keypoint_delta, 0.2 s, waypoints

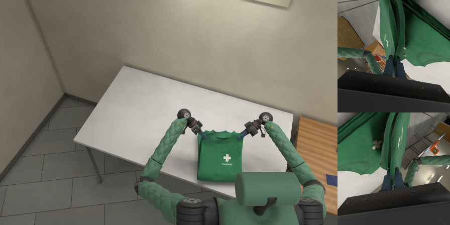R 501 1578 993, -77 54 -34, 1 -52 -85, 8. L 277 1577 990, 69 62 -38, -1 53 85, 7. Base. Camera 2609, 2 80 60, 100 -2 0

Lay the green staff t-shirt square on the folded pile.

R500501513501496489501499498 L500501510501495493501499501 B500500500
